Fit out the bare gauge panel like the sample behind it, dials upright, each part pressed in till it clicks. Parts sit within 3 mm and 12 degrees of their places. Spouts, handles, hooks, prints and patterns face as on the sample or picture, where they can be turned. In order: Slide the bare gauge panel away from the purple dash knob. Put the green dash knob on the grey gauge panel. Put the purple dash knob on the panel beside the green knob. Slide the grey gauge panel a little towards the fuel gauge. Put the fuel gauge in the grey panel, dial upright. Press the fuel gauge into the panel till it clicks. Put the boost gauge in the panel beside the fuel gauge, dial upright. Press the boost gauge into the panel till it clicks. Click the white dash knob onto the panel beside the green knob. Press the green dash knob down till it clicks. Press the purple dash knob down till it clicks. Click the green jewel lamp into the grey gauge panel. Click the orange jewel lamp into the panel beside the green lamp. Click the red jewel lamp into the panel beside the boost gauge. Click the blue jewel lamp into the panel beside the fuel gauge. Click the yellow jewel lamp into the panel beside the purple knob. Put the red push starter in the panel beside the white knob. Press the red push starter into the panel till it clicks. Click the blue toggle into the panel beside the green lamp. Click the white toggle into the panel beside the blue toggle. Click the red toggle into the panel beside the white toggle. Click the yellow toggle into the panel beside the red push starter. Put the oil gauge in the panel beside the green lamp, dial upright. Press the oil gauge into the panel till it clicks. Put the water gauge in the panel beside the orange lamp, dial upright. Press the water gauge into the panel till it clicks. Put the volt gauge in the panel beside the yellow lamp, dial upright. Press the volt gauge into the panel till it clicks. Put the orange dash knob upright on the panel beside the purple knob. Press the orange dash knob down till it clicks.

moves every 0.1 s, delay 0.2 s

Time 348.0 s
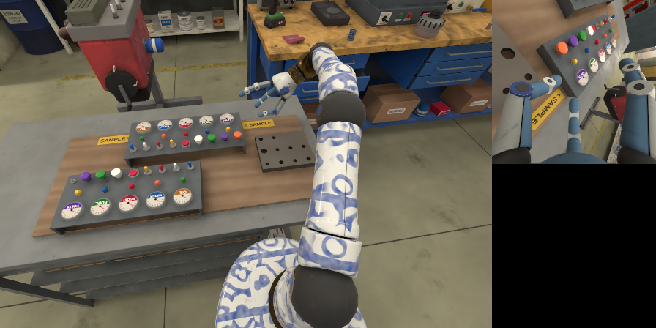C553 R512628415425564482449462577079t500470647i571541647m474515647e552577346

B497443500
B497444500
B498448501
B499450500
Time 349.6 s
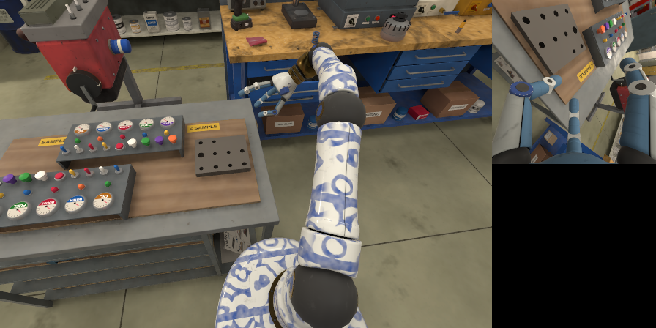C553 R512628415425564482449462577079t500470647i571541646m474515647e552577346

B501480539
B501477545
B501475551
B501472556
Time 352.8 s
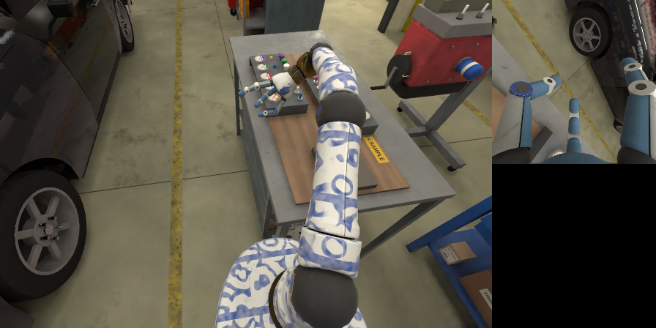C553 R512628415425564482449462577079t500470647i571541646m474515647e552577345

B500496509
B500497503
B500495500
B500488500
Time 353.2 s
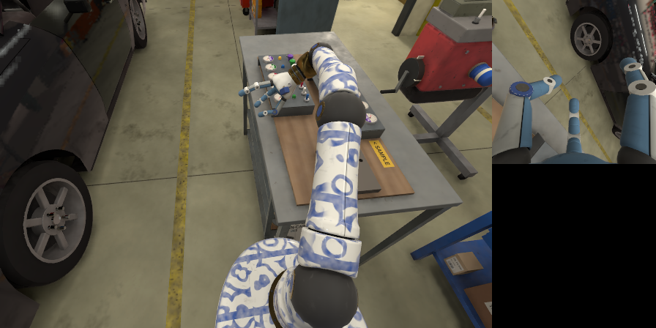C553 R512628415425564482449462577079t500470647i571541646m474515647e552577346

B501480500
B501473499
B501466499
B502461500
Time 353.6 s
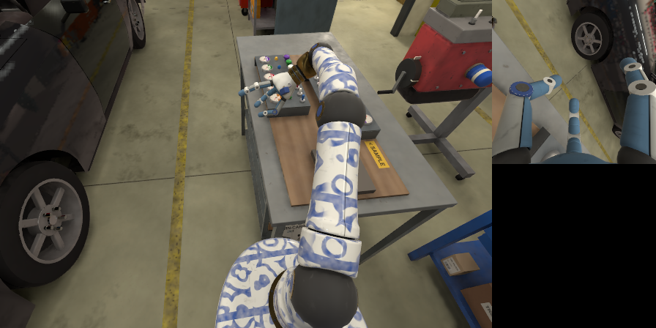C553 R512628415425564482449462577079t500470647i571541646m474515647e553577346

B502456500
B502451500
B502446500
B502442500
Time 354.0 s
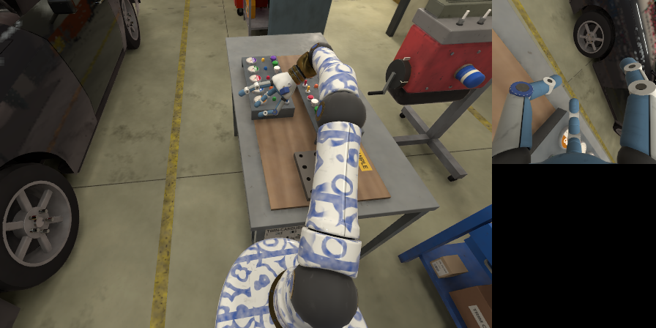C553 R512628415425564482449462577079t500470647i571541646m474515647e553577346

B502440500
B503438500
B503437500
B502437499
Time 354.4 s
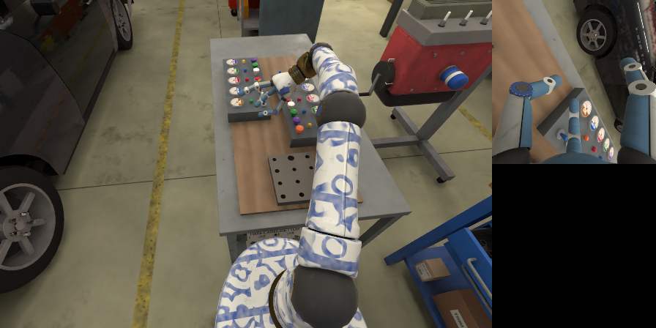C553 R512628415425564482449462577079t500470647i571541646m474515647e553577346

B502438499
B503439500
B503443500
B502446500
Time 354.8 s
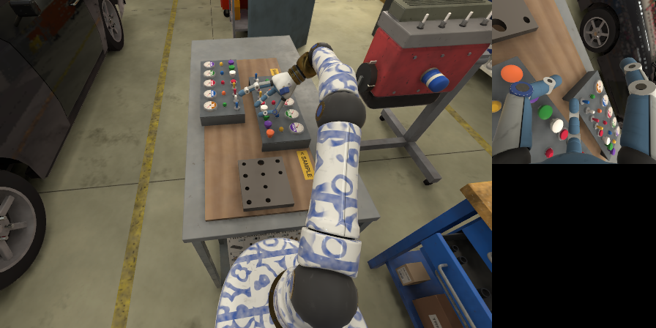C553 R512628415425564482449462577079t500470647i571541646m474515647e549577345

B501450500
B501455500
B502461500
B502467499
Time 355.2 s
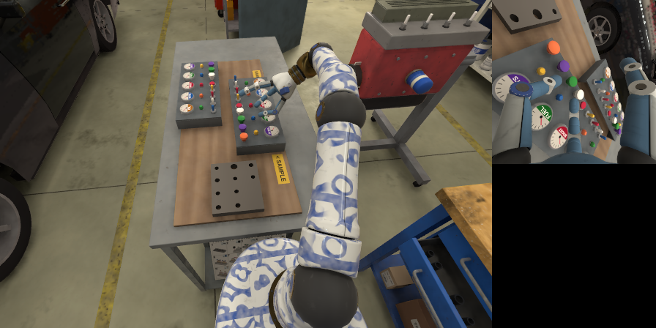C553 R512628415425564482449462577079t500470647i571541646m474515647e550577345

B501473499
B500480500
B500487500
hold
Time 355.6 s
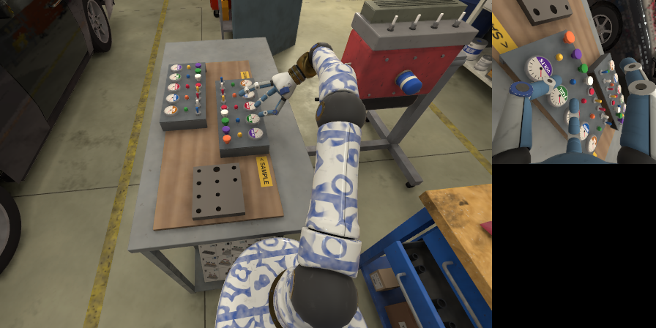C553 R512628415425564482449462577079t500470647i571541646m474515647e552577346

hold
hold
hold
hold
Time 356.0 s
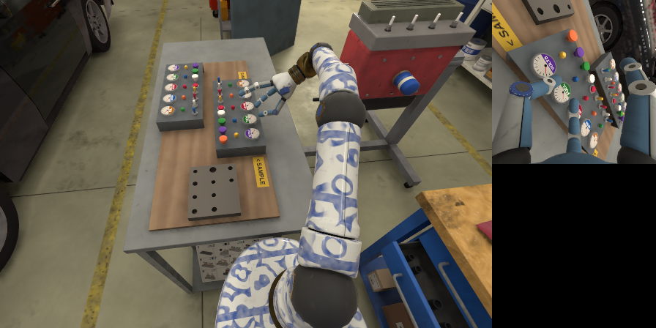C553 R512628415425564482449462577079t500470647i571541646m474515647e553577346

R510503499
R520506498
R524512498500501500500
R522518497
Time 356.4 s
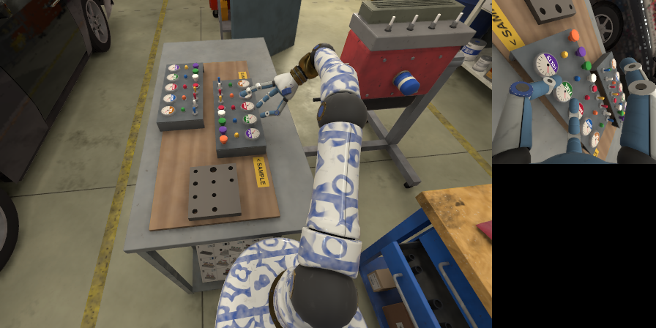C553 R516629415425564482449462577079t500470647i571541646m474515647e554578346

R516524498500501500500
R510528499
R503530499501501500500
R499530499
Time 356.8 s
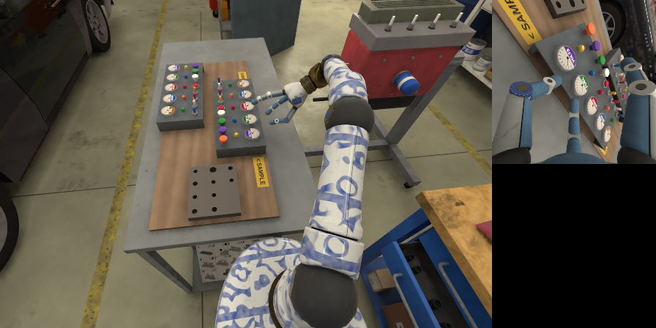C553 R524641414425564484451462578079t500470647i571541646m474515647e558581346

R498528499500501500500
R498525500
R499516500500501499500
R500507500
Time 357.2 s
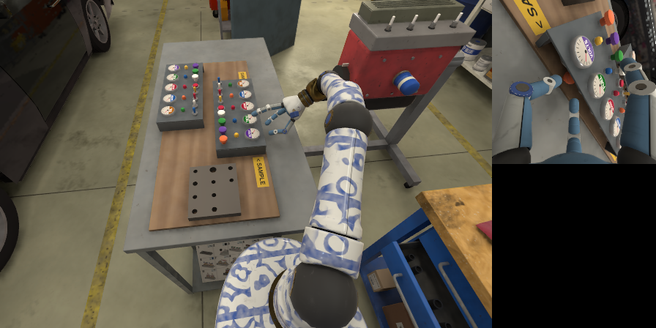C553 R523653414425564485451462579079t500470647i571541646m474515647e559586347

hold
hold
hold
R495502499
R490505498
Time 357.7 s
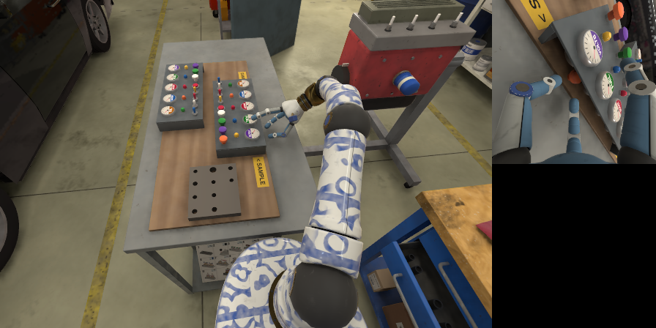C553 R523654414425564485452462579079t500470647i571541646m474515647e559586347

R488506497
R488505497
R488503498
R488502498
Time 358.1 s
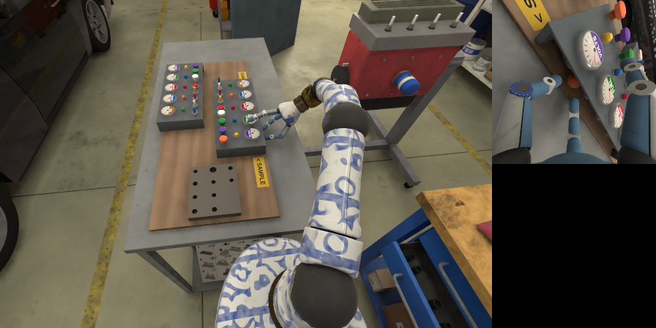C553 R519656413425564485451462579079t500470647i571541646m474515647e558584347

R491500498
R495500499
R497500500
R498500500
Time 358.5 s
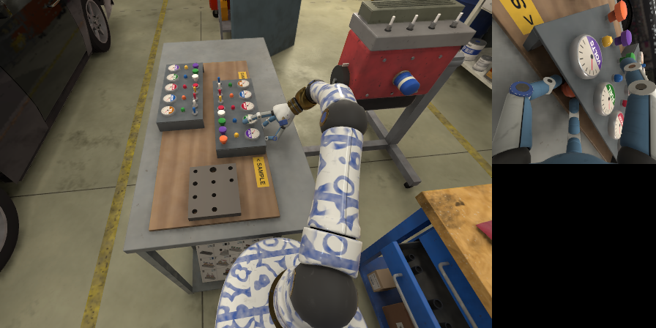C553 R515656412425565485451462579079t500470647i571541646m474515647e556583347

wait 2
Rm499501500
hold
R499500499m499502500
hold
Rm500502501
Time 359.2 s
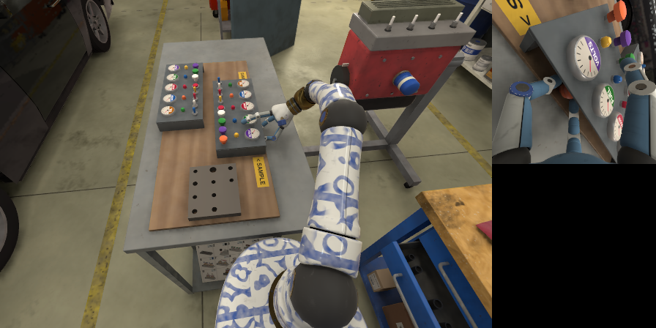C553 R514657412425565485452462579079t500470647i571541646m474515646e556583347

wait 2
Rt500505501m503499501
hold
Rt500505500
Rt500506499
Rt500507499m502500500
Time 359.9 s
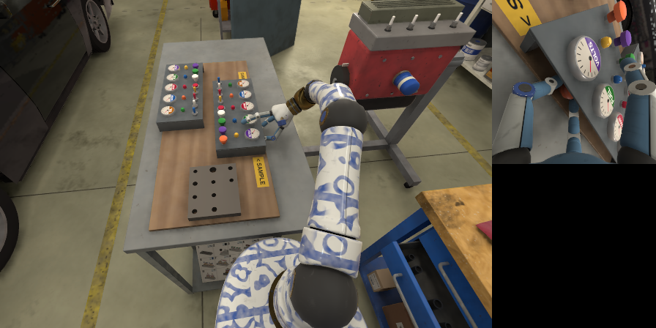C553 R514657412425565485452462579076t500474648i571541646m475514648e556583347

hold
R499499500t500506499m502500500
Rt500508498
Rt500509498m502499501
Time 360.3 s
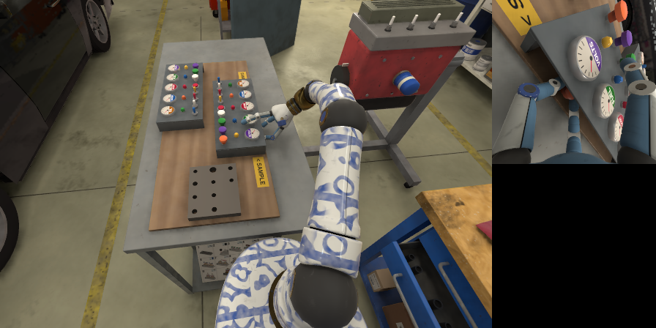C553 R514657412425565485451462579072t500478648i571541646m476513648e556583347

Rt500510497m502499501
Rt500510496
Rt500510495m502499500
R500498500t500509495
